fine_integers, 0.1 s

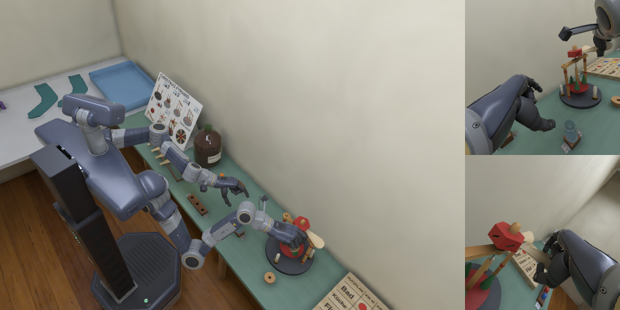R 350 -707 241, 17 -54 -82, 30 -77 57, 15, tips 17 26 107, 17 66 108, 7 45 65, -10 43 57, -22 41 52. L 378 -397 199, 8 -57 -82, -78 47 -41, 48, tips 15 -4 125, 15 -90 126, 6 -44 74, -10 -40 66, -21 -39 59. Base. Camera -268 -823 1304, 55 41 -73, 65 -76 6
34969,-70709,24109,24990,4593,955,1450,1711,2599,10653,1747,6632,10778,657,4465,6491,-998,4253,5732,-2164,4135,5237,37795,-39733,19865,12613,-25249,8505,4812,1513,-381,12467,1490,-8991,12559,646,-4395,7379,-1004,-4048,6599,-2111,-3912,5942,0,0,0

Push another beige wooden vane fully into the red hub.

35680,-70461,23992,24993,4594,937,0,1686,2782,10520,1759,6183,10631,659,4473,6491,-1006,4273,5709,-2131,4141,5248,37806,-39725,19869,12614,-25252,8503,4833,1515,-389,12468,1492,-9009,12558,647,-4404,7341,-1010,-4048,6564,-2121,-3914,5901,-7,-15,-1
